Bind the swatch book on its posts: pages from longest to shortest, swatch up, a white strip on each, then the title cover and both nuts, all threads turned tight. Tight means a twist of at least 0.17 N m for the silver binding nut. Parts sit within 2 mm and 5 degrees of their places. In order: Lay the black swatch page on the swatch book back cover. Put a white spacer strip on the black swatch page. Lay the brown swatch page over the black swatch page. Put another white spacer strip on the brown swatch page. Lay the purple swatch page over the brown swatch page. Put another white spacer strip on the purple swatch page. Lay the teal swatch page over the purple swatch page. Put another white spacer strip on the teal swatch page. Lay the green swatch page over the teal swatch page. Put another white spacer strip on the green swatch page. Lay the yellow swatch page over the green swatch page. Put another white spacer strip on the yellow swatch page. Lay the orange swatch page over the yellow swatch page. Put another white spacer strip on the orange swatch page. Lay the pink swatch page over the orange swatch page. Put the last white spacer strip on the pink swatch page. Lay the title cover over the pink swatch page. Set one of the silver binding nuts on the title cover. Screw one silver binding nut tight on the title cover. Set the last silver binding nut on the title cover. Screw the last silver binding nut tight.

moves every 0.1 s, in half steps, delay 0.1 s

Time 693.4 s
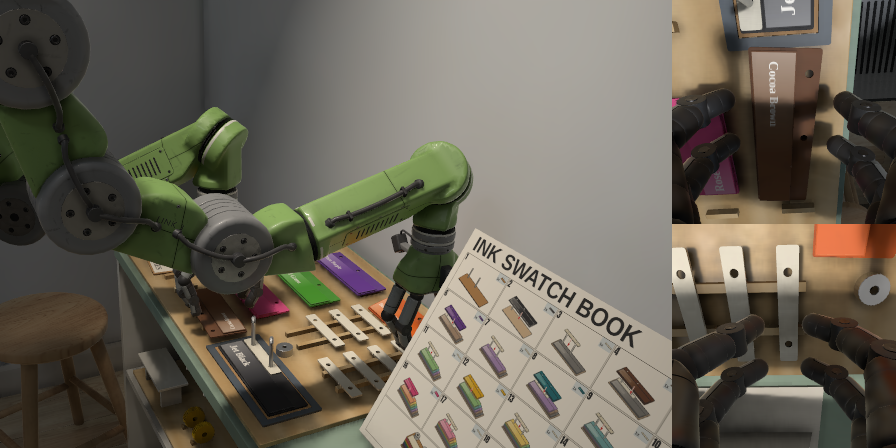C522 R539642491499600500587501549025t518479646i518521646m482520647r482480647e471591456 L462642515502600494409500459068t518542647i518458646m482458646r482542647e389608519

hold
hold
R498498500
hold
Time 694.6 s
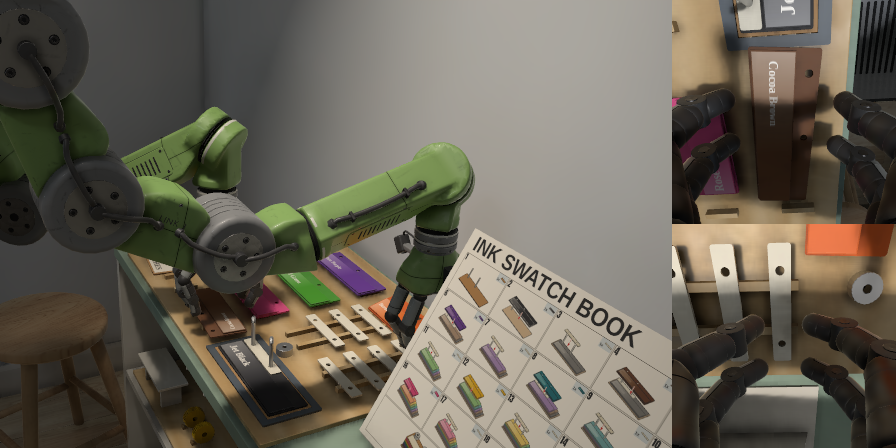C522 R539642491500600500587500549025t518479646i518521646m482520647r482480647e471591456 L462642515502600494409500459068t518542647i518458646m482458646r482542647e389608519

R498516500 L496516504
R498524500 L496522504
R498528500 L496526502500498500500e492506500
R498524500500502500500 L498524500
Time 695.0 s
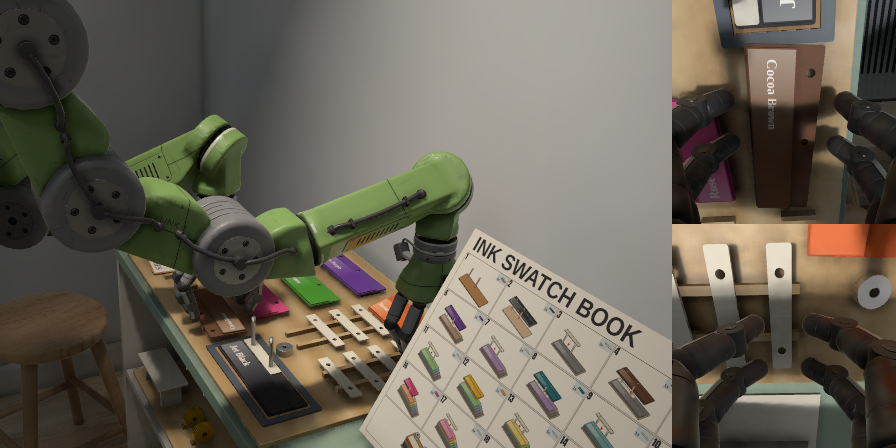C522 R539647491500600500587500549025t518479646i518521646m482520647r482480647e471592456 L461646516502600494409500459068t518542647i518458646m482458646r482542647e387610519

R498518500 L498520498
R498510498 L500512498
R498506498 L498506500
R498502500 L498502500
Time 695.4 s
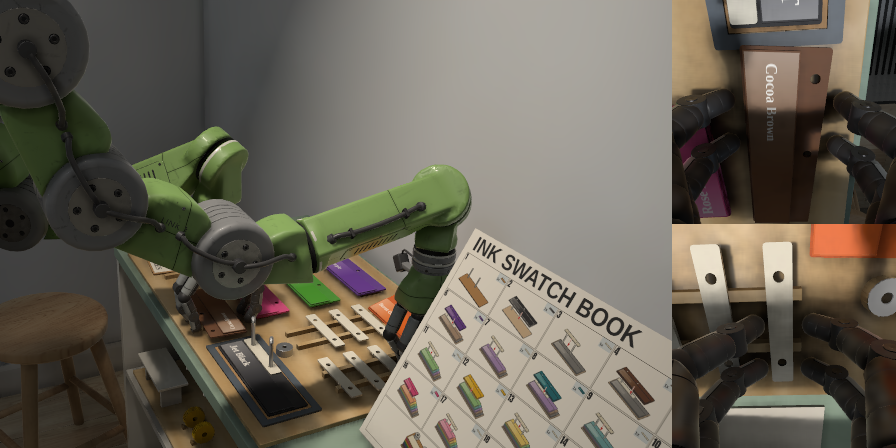C522 R539650491500600500588500548025t518479646i518521646m482520647r482480647e471593456 L461650516502600494409500459068t518542647i518458646m482458646r482542647e387611519

hold
Rm500501500
hold
Lt500497500i500503500m500503500r500497500
L498500500t500492500i500509500m500508500r500492500
Lt500488500i500512500m500512500r500488500
Rr500499500 Lt500488500i500512500m500512500r500488500
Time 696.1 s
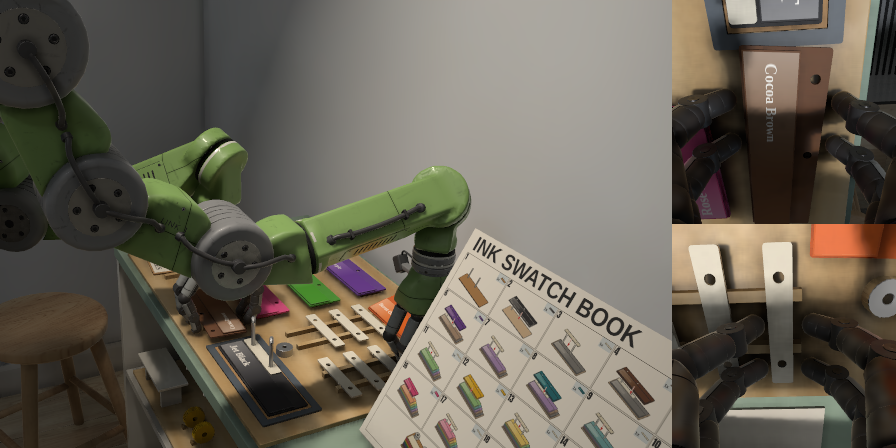C522 R539650491500600500588500548025t518479646i518521646m482521646r482480647e471593456 L461650516502600494409500459058t518537647i518462646m482462647r482538647e386611519

Lt500500499i500499500m500503500r500492500
Lt500495499i500508499m500508499r500493499
Lt500489497i500517496m500516496r500486496
Lt500484496i500523494m500522494r500480494
Li500522495r500480495
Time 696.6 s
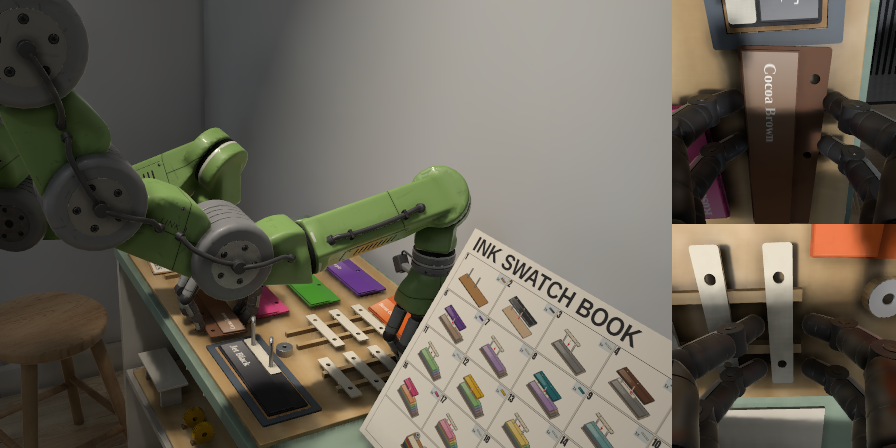C522 R539650491500600500588500548025t518479646i518521646m482521646r482479646e471593456 L461650516502600494409500459052t518534647i518465646m482465646r482534646e386611519

Lm500521495
hold
L498496500
L498492500
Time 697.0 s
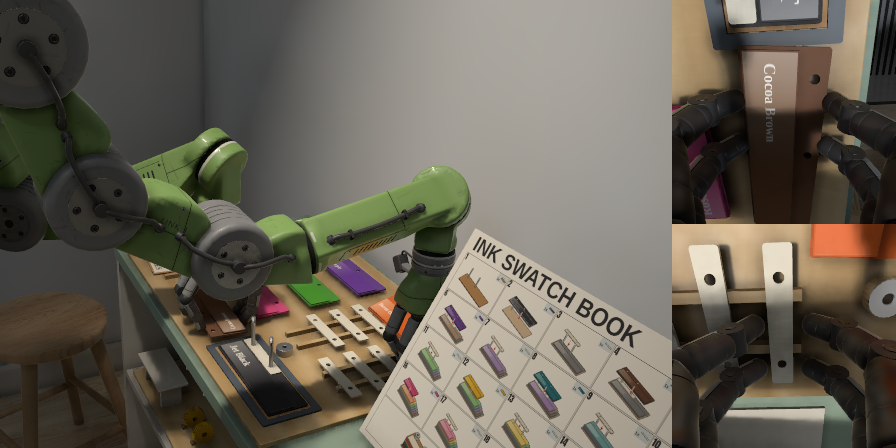C522 R539650491500600500588500548025t518479646i518521646m482521646r482479646e471593456 L461650516502600494409500459052t518533646i518466646m482466646r482534646e386611519

L498484500502506500500
L498480498500516500500i500515496m500516496
L500468500500546498500i500517496m500516496
Rr500501500 L500462500502574498500
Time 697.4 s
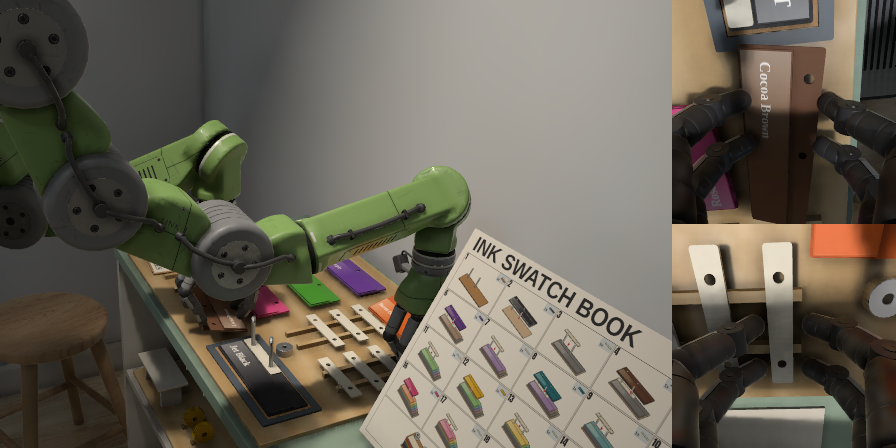C522 R539650491500600500588500548025t518479646i518521646m482521646r482479647e471593456 L461645516502600494404501473045t518530646i518469646m482470646r482530646e387609519

L500458498502590498500
L500458494502592498500
L504462488500592498500
L509468480500594498500
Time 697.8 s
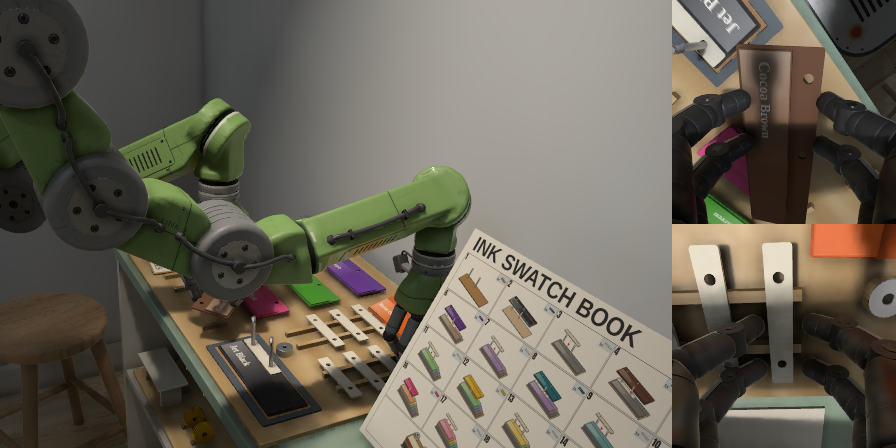C522 R539650491500600500588500548025t518479646i518521646m482521646r482479646e471593456 L462637515500600495407502536045t518530645i518469646m482469646r482530646e389601519

L515478473502594498500
L517488467502592498500
L519494465502592498500
L519496465500592496500
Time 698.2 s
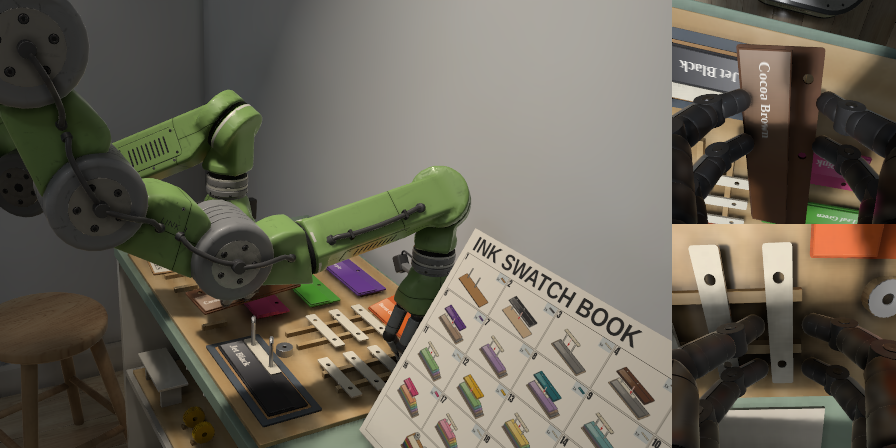C522 R539650491500600500588500548025t518479646i518521646m482521646r482480646e471593456 L466634508498600496450502587045t518530645i518469646m482469646r482530646e394596517

L517498465500592496500
L517498465500592496500
L519498463500592496500
L517500463500592498500
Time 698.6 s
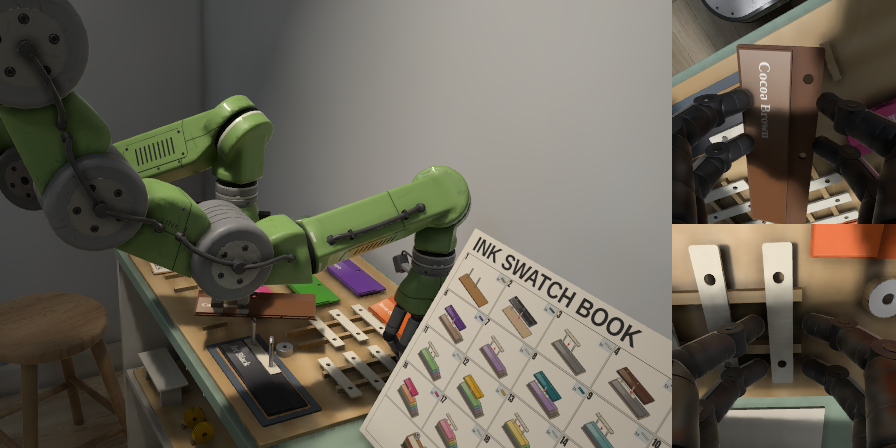C522 R539650491500600500588500548025t518479646i518521646m482521646r482480646e471593456 L470634501498600498514502599045t518530645i518469646m482469646r482530646e398592515

L517498465502592498500
L517500467502592496500
L519500465500592496500
L515504467500584496500
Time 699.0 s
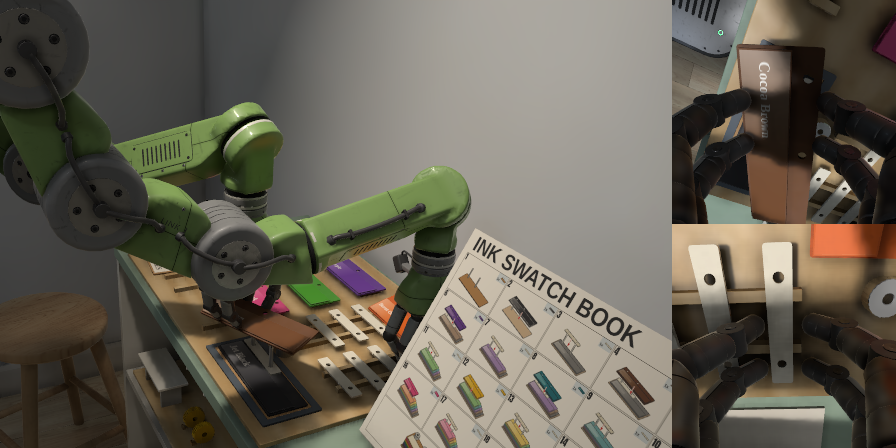C522 R539650491500600500588500548025t518479646i518521646m482521646r482480646e471593456 L474634494499600500573501569045t518530645i518469646m482469646r482530646e402589513

L511506474500554498500
L507510482500524498500
L504508490
L500506498
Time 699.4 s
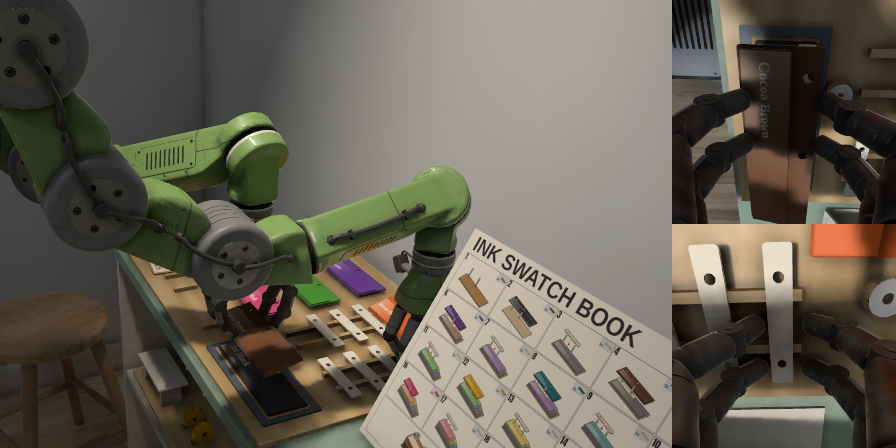C522 R539650491500600500588500548025t518479646i518521646m482521646r482480646e471593456 L476636489500600501588500548045t518530645i518469646m482469646r482530646e404589511

hold
hold
L498500500
hold
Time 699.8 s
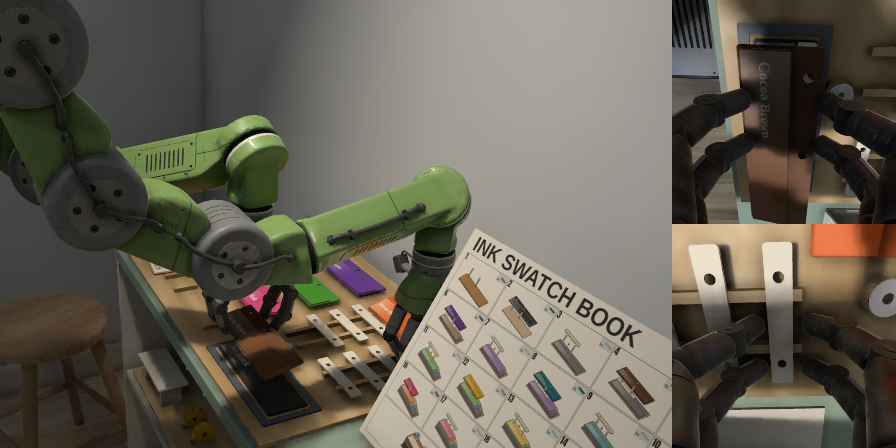C522 R539650491500600500588500548025t518479646i518521646m482521646r482480646e471593456 L476637490500600501588500548045t518530645i518469646m482469646r482530646e404589511

L498498500498500502500
L502496502494500510500
Rm500500501 L506496502491500518500
L508498502491502522500
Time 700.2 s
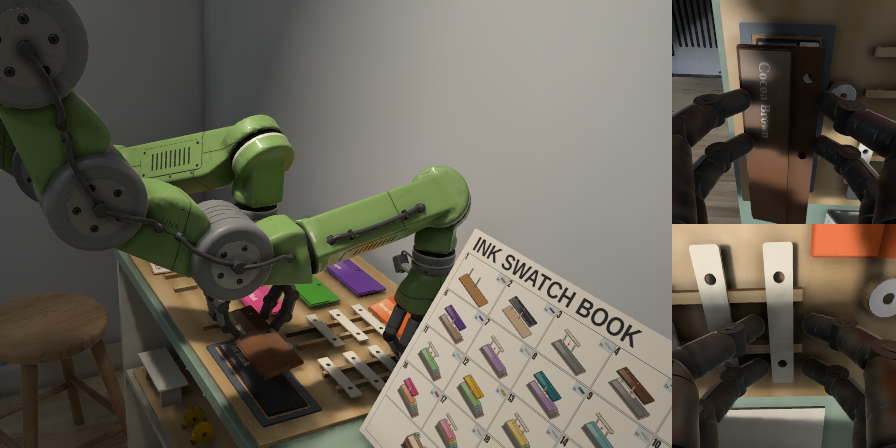C522 R539650491500600500588500548025t518479646i518521646m482521647r482480646e471593456 L477636490493600497587507548045t518530645i518469646m482469646r482530646e407587511

L506500504491502522500
L504500502493502516500
Rm500501500 L500500502
L498504500
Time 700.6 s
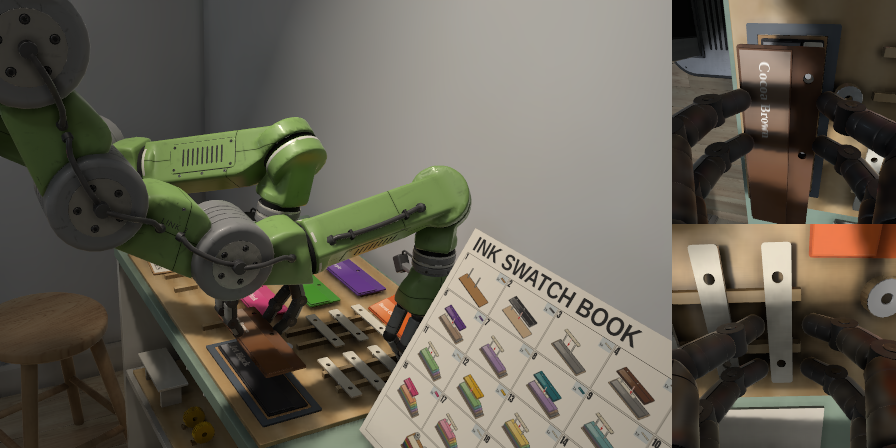C522 R539650491500600500588500548025t518479646i518521646m482520647r482480646e471593456 L478637490482598493586519546045t518530645i518469646m482469646r482530646e414584511

L496506500
Rm500501500
hold
hold
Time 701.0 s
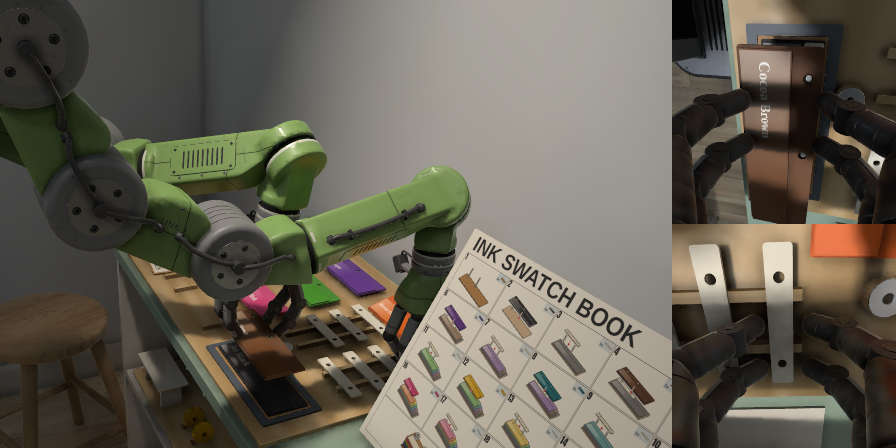C522 R539650491500600500588500548025t518479646i518521646m482521647r482480646e471593456 L477638490482598493587519546045t518530645i518469646m482469646r482530646e414585511

L500498502498498500500
Rm500501500 L500500502
L498502500500498500500
L498506500
Rr500499500 L498512500
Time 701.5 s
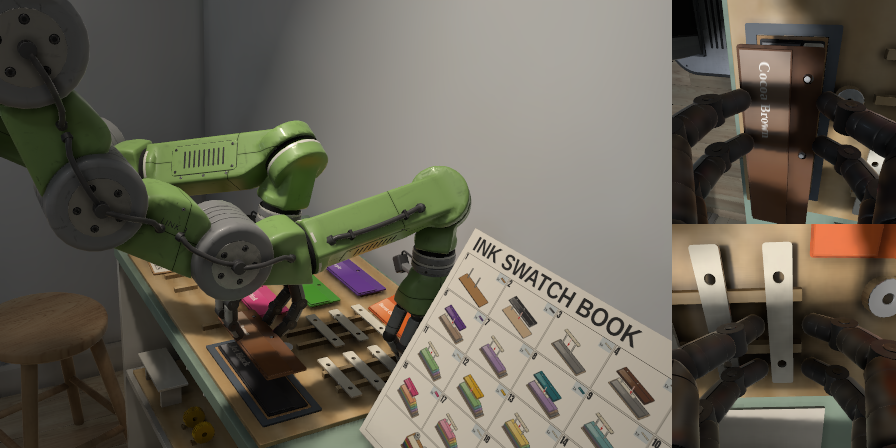C522 R539650491500600500588500548025t518479646i518521646m482521646r482480646e471593456 L478638490482598492586519547045t518530645i518469646m482469646r482530646e414585511

L498518500
L498524500
L498526500
L498524500
